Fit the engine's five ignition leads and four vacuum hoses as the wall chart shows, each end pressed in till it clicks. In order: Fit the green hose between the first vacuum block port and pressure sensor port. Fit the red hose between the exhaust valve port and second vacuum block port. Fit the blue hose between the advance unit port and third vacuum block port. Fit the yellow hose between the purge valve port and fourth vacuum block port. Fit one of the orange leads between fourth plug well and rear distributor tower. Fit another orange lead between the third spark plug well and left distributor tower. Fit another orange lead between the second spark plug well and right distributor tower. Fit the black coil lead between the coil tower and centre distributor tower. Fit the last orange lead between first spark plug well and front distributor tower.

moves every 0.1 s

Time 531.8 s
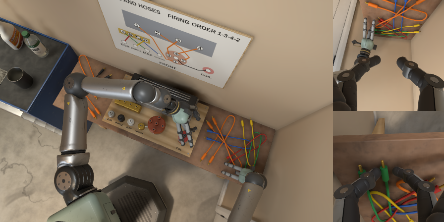C573 R599823259505599516407499535017t500478645i523603629m500513647r477603629e547728194 L530750311563574477535500594026t500523645i523397629m500479647r477398629e413712339

Rm500495500
Rm500494500
Rm500494500
Rm500494500
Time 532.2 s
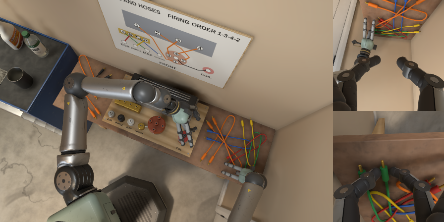C573 R599823260505599516407499535011t500478645i523603629m500507647r477603629e547728194 L530750311563574477535500594026t500523645i523397629m500479647r477398629e413712339

Rt500504499i500499501m500496498r500499501
Rt500507498i500496504m500494496r500496504
Ri500495505r500495505
Rt500508498i500494505m500494497r500494505
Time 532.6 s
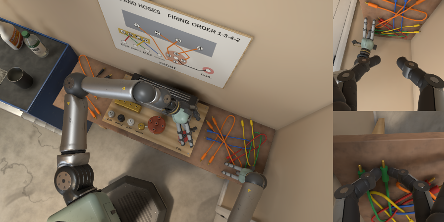C573 R599823260505599516407498535008t500480645i523599632m500505645r477599632e547728194 L530750311563574477535500594026t500523645i523397629m500479647r477398629e413712339

Ri500497502r500497502
Ri500498501r500498501
Ri500497502r500497502
Ri500496503r500496503
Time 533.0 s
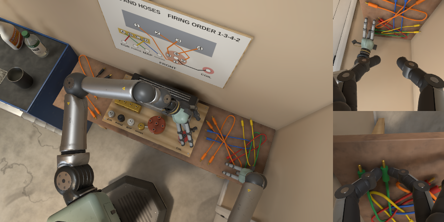C573 R599823260505599516406498535007t500480645i523595635m500505646r477595635e547728194 L530750311563574477535500594026t500523645i523397629m500479647r477398629e413712339

hold
R497500498i500499501r500499501
R498498498i500501499r500501499
R498495498
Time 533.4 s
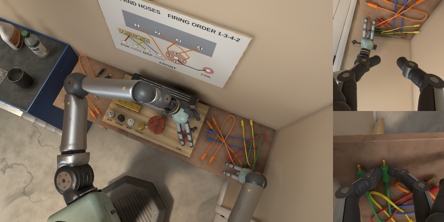C573 R599823260504599516406498535007t500481645i523594636m500506646r477594636e547728193 L530750311563574477535500594026t500523645i523397629m500479647r477398629e413712339

R499491498i500502499m500493497r500502499 L501498498501502499500
R499488498i500501499r500501499 L510490494505513495500
R499486498i500499501r500499501 L519483490510524490500
R499477498i500499501r500499501 L523480489514531486500
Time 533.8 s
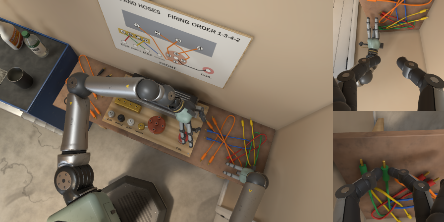C573 R599818260504599516406498535007t500481645i523594636m500506646r477594636e547725193 L536746308563571469556487582026t500523645i523397629m500479647r477398629e416711339

R499465498500499500500i500498501r500498501 L523480489515533484500
R496453499502495496500 L521481490516534481500
R492447499504491491500i500500499r500500499 L519483491515533479500e519494496
R488442500506483483500t500504499i500499501m500496498r500499501 L519483490515532478500
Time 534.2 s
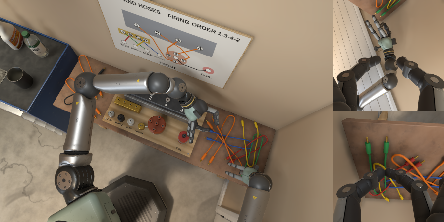C573 R597797260512597521403506525000t500485644i523593636m500501644r477593636e550713184 L545738305562562451578453540026t500523645i523397629m500479647r477398629e423709338

R486441501507477475500t500504499i500498501m500495498r500498501e507465452 L519483490515531476500
R486446501507475471500t500500501i500509493m500503503r500509493e502469456 L518484491515529474500
R486450502505474469500t500502501i500510492r500510492 L518485492515529473500
R486454503502476468500t500502501 L517486492514527472500
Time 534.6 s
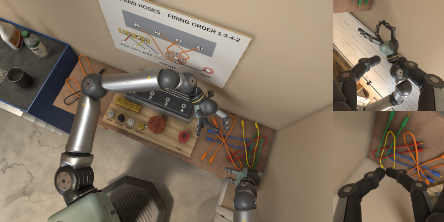C573 R592774262541583539412548492000t500486644i523600631m500503646r477600631e551697165 L553731301559550437561421494026t500523645i523397629m500479647r477398629e431707336

R486455503500478467500t500503501 L518486492513526470500
R488461502498482470500t500504500 L515487493511522472500
R493478500498490483500t500505500 L508492495506512484500
R498494499t500505500 L501497498502503495500
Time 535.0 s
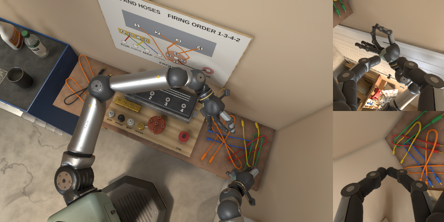C573 R588761263558567547437573474000t500489645i523602629m500504647r477602629e547688158 L558727299556541428530409471026t500523645i523397629m500479647r477398629e437707334

Rt500505500
Rt500502499m500496498
Rt500503498i500496504m500494497r500496504
Rt500503498i500494505r500494505
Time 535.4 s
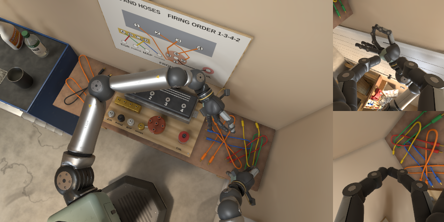C573 R589761263557567547436573474000t500490645i523601630m500505647r477601630e547688158 L558727299556541428529409471026t500523645i523397629m500479647r477398629e437707334

Ri500494505r500494505
hold
Ri500497502r500497502
Rt500499500i500499500m500500499r500499500
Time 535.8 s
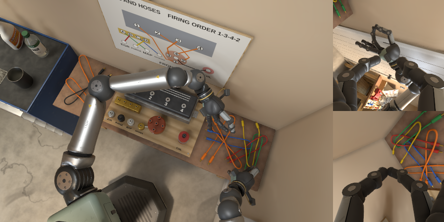C573 R589761263557567547436573474000t500490645i523595635m500504647r477595635e547688158 L558727299556541428529409471026t500523645i523397629m500479647r477398629e437707334

Rt500492500i500504497m500509500r500504497
Rt500488500i500507494m500516500r500507494
Rt500488500i500507495m500515500r500507495
Rt500492500
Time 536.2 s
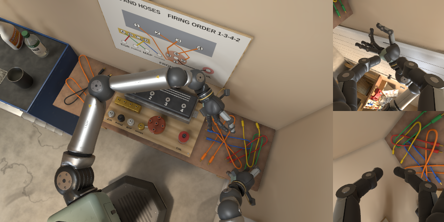C573 R589761263557567547436573474020t500480645i523602630m500518646r477602630e547688158 L558727299556541428530409471026t500523645i523397629m500479647r477398629e437707334

hold
hold
R500500499500501501500
R505510500502505508500
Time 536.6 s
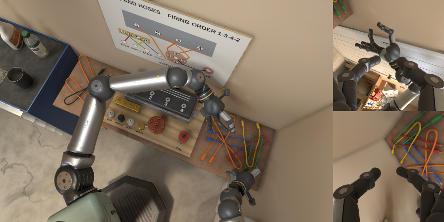C573 R589762263557568547435572476026t500478645i523603629m500521646r477603629e547688159 L558727299556541428529409471026t500523645i523397629m500479647r477398629e437707334

R511522501504510516500
R515530501505515524500
R516532502505520528500
R516531502504523530500
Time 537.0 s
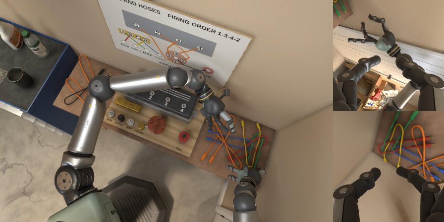C573 R595775264540583540410544500026t500478645i523603629m500521646r477603629e551698163 L558727299556541428530409471026t500523645i523397629m500479647r477398629e437707334

R515531502502524529500
R515533501500525529500
R513535502498525527500e493528550
R511538501497520520500e490528547
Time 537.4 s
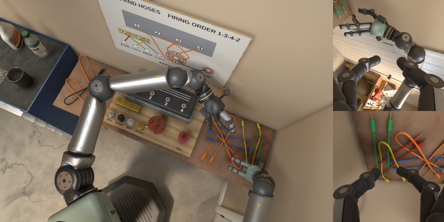C573 R601791265515595529406504534026t500478645i523603629m500521646r477603629e551709179 L558727299556541428530409471026t500523645i523397629m500479647r477398629e437707335

R508539501497514512500e490530540
R504535499499507505500e494528524
R500529498500502501500e498522511
R499516497e499513505
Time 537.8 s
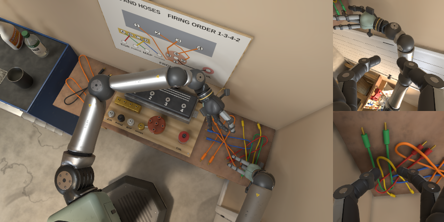C573 R602805265509596526410497543026t500478645i523603629m500521646r477603629e549720189 L558727299556541428529409471026t500523645i523397629m500479647r477398629e437707335

R499505497e498504504
hold
hold
hold
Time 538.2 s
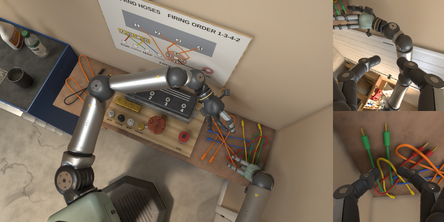C573 R603806265510596526409498542026t500478645i523603629m500521646r477603629e549720189 L558727299556541428529409471026t500523645i523397629m500479647r477398629e437708335

hold
R500499498
hold
hold
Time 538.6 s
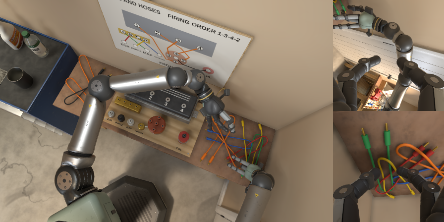C573 R603806265510596526409498542026t500478645i523603629m500521646r477603629e549720189 L558727299556541428529409471026t500523645i523397629m500479647r477398629e437708334

R499499499
hold
hold
hold
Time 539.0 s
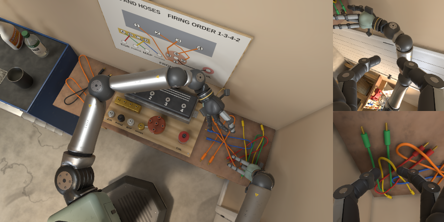C573 R603806266510596526409498542026t500478645i523603629m500521646r477603629e549720189 L558727299556541428529409471026t500523645i523397629m500479647r477398629e437708334

hold
hold
hold
hold
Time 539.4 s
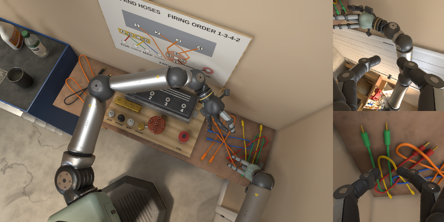C573 R603806266510596526409498542026t500478645i523603629m500521646r477603629e549720189 L558727299556541428529409471026t500523645i523397629m500479647r477398629e437708334

R494509489501501500500t500501500m500499500
R489519481502502499500t500503499m500497499
R489523480502503499500t500510497i500497502m500485495r500497502
R491522485502502499500t500501500i500499500m500499500r500499500
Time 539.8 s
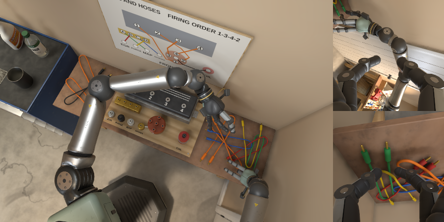C573 R600814259512595527411498545014t500482644i523601630m500514644r477601630e553722179 L558727298556541428530409471026t500523645i523397629m500479647r477398629e437708335

R494520492t500508498i500498502m500489497r500498502
R497518497t500497501i500502498m500506502r500502498
R499515500t500497501m500505502
R500510500
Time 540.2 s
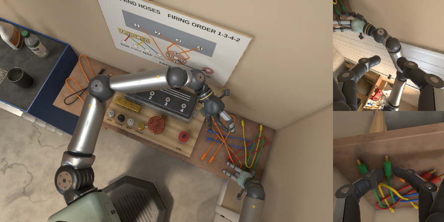C573 R599821259512595528411498545017t500481644i523600632m500517646r477600632e554727177 L558727299556541428530409471026t500523645i523397629m500479647r477398629e437708334

R499508499i500503497r500503497
R498507498i500504496r500504496
R499504499i500504496r500504496
Ri500504496r500504496
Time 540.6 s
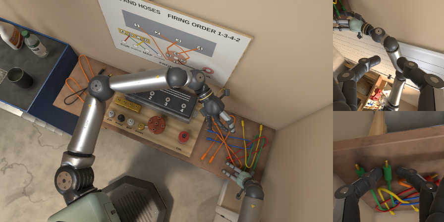C573 R599823258513595528411499545020t500480644i523599632m500519647r477599632e554729177 L558727299556541428529409471026t500523645i523397629m500479647r477398629e437707334

Ri500504496r500504496
Ri500504496r500504496
Rt500500501m500498500
Rt500503501m500495500
hold
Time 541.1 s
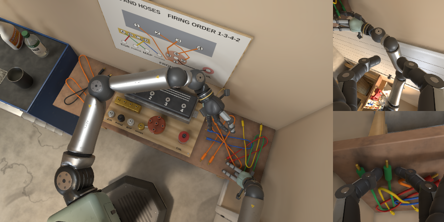C573 R599823258513595528411499545017t500481645i523599633m500516647r477599633e554729177 L558727299556541428529409471026t500523645i523397629m500479647r477398629e437708334

R498501499501500501500t500504500i500504496m500495500r500504496
R498502499t500505500m500495500
Rt500505500m500495500
Rt500505500m500495500
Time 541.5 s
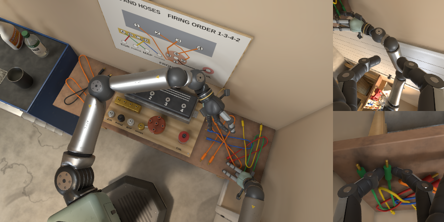C573 R599823258513595528411498546010t500484645i523598633m500511647r477598633e554729177 L558727299556541428529409471026t500523645i523397629m500479647r477398629e437708334

Rt500505500m500499500
Rt500504498i500504497m500494497r500504497
Rt500508496i500501499m500487494r500501499
Rt500512494i500498502m500480490r500498502
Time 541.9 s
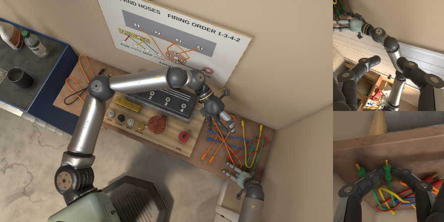C573 R599823258513595528411498545007t500485645i523600632m500510646r477600632e554729177 L558727299556541428530409471026t500523645i523397629m500479647r477398629e437708334

Rt500513495i500493505r500493505
hold
Rt500512495i500494505r500494505
Ri500493504r500493504
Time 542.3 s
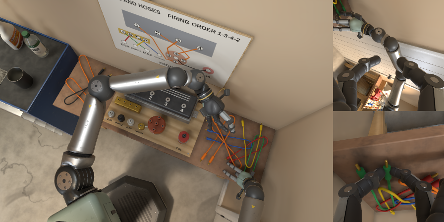C573 R599823258513595529411498545006t500486645i523593637m500509646r477593637e554729177 L558727299556541428529409471026t500523645i523397629m500479647r477398629e437708334

Ri500493504r500493504
Ri500493504r500493504
R498501499t500515493i500493504m500479489r500493504
R498500499t500522489i500493504m500469481r500493504
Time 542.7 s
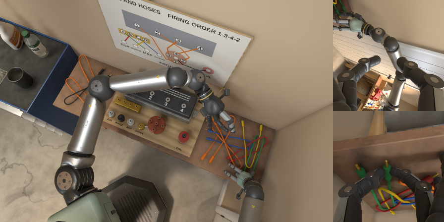C573 R599823258512595529411498545005t500486644i523584642m500509646r477584642e554729177 L558727299556541428529409471026t500523645i523397629m500479647r477398629e437708334

R498498499t500523488m500467479
R498494499t500521489i500496502m500470481r500496502
R499491499t500519491m500474485 L499497498501501497500
R500488498t500513494i500498501m500481490r500498501 L499489499504506486500
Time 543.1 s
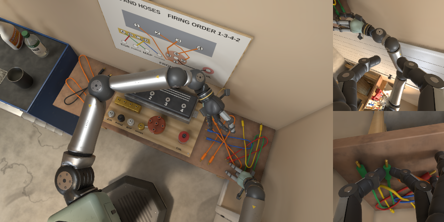C573 R599821259512595529411498545004t500487644i523579645m500508646r477579645e554728176 L558726299556539427525408470026t500523645i523397629m500479647r477398629e437708335

R499485498t500508497m500488495 L499482500507511474500
R499476499t500504499i500502499m500494498r500502499 L499480500509513468500
R499465500i500507496r500507496 L500482500510512466500
R499452499501496498500i500509495r500509495 L501483501510510465500
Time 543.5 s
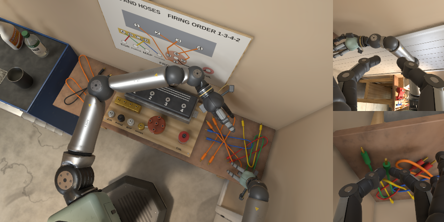C573 R599809259512595529411498545000t500488644i523582643m500506645r477582643e554722175 L559718299557522421475413457026t500523645i523397629m500479647r477398629e435711336

R498445499502490495500t500505498i500509495m500493497r500509495e499469486 L501484503509508465500
R497440499505484490500t500504499m500495498e499465479 L502486506509506464500
R496439499506479487500t500498501i500516488m500503502r500516488 L505489507509504465500
R497440499506475484500t500502501m500500502 L509499505509503468500
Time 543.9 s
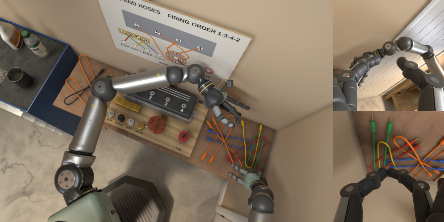C573 R597783259518590540403511520000t500489644i523594636m500505645r477594636e554708164 L561712303558503418433445450026t500523645i523397629m500479647r477398629e436718337

R497440500507473482500t500502501 L512509499507502473500
R497439500507472479500t500503501 L511516490503500484500
R496439500506472476500t500504500 L507516482501500495500
R496453499505479480500t500502499i500501500m500495498r500501500e493483478 L502508485
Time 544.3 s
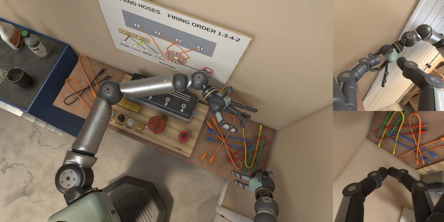C573 R597757260526578557411542483000t500491645i523602629m500506647r477602629e552697150 L565719298556496417423462449026t500523645i523397629m500479647r477398629e441724336

R497477499503490490500t500512494i500498502m500481490r500498502 L499502494
R499496500t500510495i500494505m500483492r500494505
R500501501500500500500t500503499i500494505m500494498r500494505
Ri500494505m500495498r500494505
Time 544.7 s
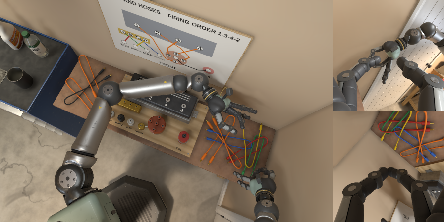C573 R596755260527576559414547480000t500491645i523598633m500504647r477598633e550695147 L565719298557496418423462449026t500523645i523397629m500479647r477398629e441724336

Rt500502499i500494505m500496498r500494505
Ri500493505r500493505
Rt500501499i500495503m500497498r500495503
Rt500496499i500502499m500504499r500502499
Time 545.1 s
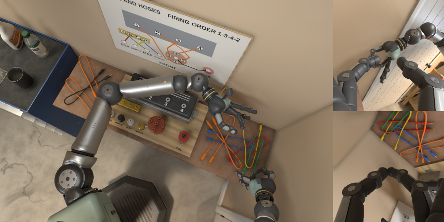C573 R596754260527576559414547480000t500490645i523591638m500505646r477591638e550695147 L565719298556496418423462449026t500523645i523397629m500479647r477398629e441724336

Rt500489500i500509493m500513500r500509493
Rt500486500i500511491m500517500r500511491
Ri500506495m500514501r500506495
Rt500493500i500507494r500507494
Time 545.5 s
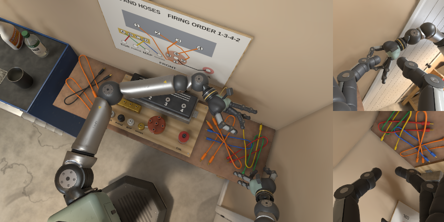C573 R596755260527576559414547480024t500478645i523599633m500520647r477599633e550695147 L565719298556496418423462449026t500523645i523397629m500479647r477398629e441724336

Rt500497500i500504496r500504496
Rt500500501i500503497m500501500r500503497
R500505500499502502500t500501500
R502519502498507507500t500501500i500501499r500501499
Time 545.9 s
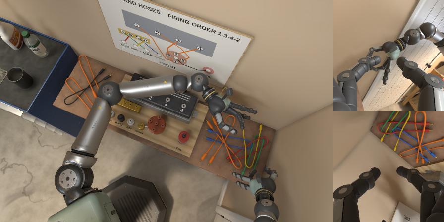C573 R597756260527577557412544482027t500477645i523602629m500521647r477602629e551695148 L565719298556496418423462449026t500523645i523397629m500479647r477398629e441724336

R504533504497514514500
R506544505494522520500
R508550506492528523500
R507554506490532524500
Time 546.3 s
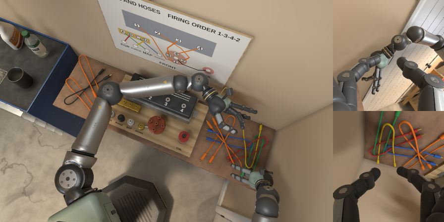C573 R600777263518589541402515512026t500477645i523602629m500521647r477602629e553702163 L565719298557496418423462449026t500523645i523397629m500479647r477398629e441724336

R506554505490531521500
R504554504491525515500
R502549502494517509500 L499499498
R500542499497508504500
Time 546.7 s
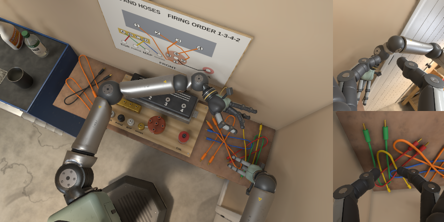C573 R601800265510596526410497543026t500477645i523602629m500522647r477602629e550716185 L565719298557496418423462449026t500523645i523397629m500479647r477398629e441724336

R500530498
R500514497
R499503498
hold
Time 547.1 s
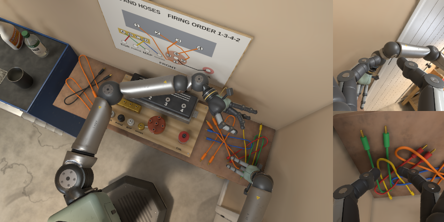C573 R602806264510596526410498543026t500477645i523602629m500522647r477602629e550721186 L565719298556496418423462449026t500523645i523397629m500479647r477398629e441724336

hold
hold
R495509490501501499500t500501500m500499500e505502488
R491519482502502499500t500503499m500496499e511505473
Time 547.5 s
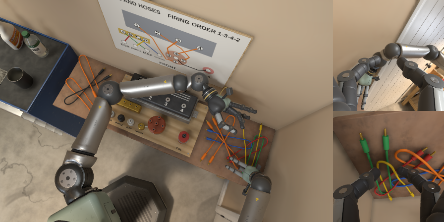C573 R600809262511596526410498544026t500478645i523602629m500521647r477603629e551721184 L565719298556496418423462449026t500523645i523397629m500479647r477398629e441724336

R491523481503502499500t500510497i500496503m500484495r500496503
R493522486503502499500t500501500i500501500m500499500r500501500
R495521492t500508498i500498502m500488496r500498502
R497518498t500497501i500502498m500506502r500502499
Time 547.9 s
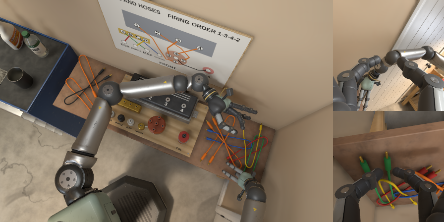C573 R598818257513595529411498546011t500483644i523601630m500512644r477602630e555725174 L565719298556496418423462449026t500523645i523397629m500479647r477398629e441724336

R499514500
R500510500r500501499
R500508498i500501499
R499507498
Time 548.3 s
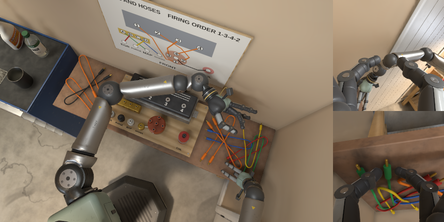C573 R598823258513595528411498546020t500480644i523602629m500518646r477602630e554728175 L565719298556496418423462449026t500523645i523397629m500479647r477398629e441724336

R499504499
hold
Rt500499501
hold
Rt500500501m500499501
R500501501t500503501m500496501
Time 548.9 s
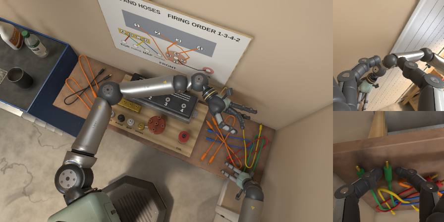C573 R598823258513595528411499546020t500481644i523603629m500518646r477602629e554729176 L565719298556496418423462449026t500523645i523397629m500479647r477398629e441724336

R500501502t500504500m500496500
Rm500494500
Rt500504500m500494499
Rt500504500m500495500
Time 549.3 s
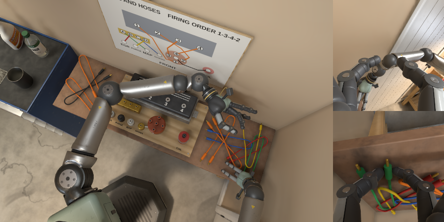C573 R599823258513595528411499546012t500483645i523603629m500513647r477602629e554729176 L565719298556496418423462449026t500523645i523397629m500479647r477398629e441724336

Rm500495500
Rt500501500m500497499
Rt500506497i500498502m500490495r500497503
Rt500510495i500496504m500483491r500494505
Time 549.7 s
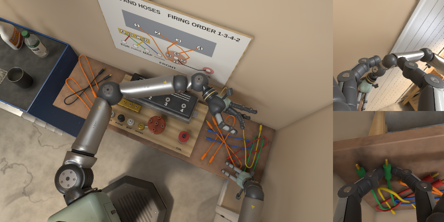C573 R599823258513595528411499546008t500484645i523602629m500510647r477602629e554729176 L565719298556496418423462449026t500523645i523397629m500479647r477398629e441724336

Rt500512495i500494505m500482491
R498500499t500512495i500494505r500494505
R498499499i500494505r500494505
Ri500494505r500493505
